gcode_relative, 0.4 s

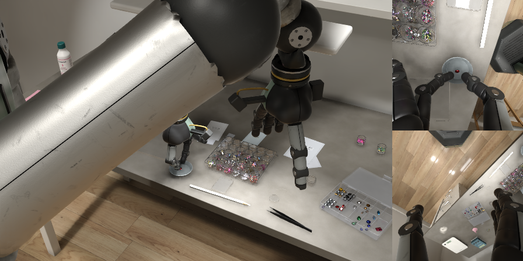R 559 36 341, 0 0 -100, 0 100 0, 126, tips 0 -75 145, 23 74 147, 0 74 147, -23 74 147. L 438 409 38, 0 0 -100, -68 -73 0, 13, tips 0 16 145, 23 -99 132, 0 -14 146, -23 -99 132. Camera 283 -529 860, 17 78 -60, 97 -24 -4

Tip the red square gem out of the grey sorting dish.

T2 G91 G1 X0.0 Y-0.1 Z-5.6 A0.0 B0.0 C0.0 S13.9
T2 M100 (index) 0.0 -0.5 0.1
T2 M100 (ring) 0.0 -0.5 0.1
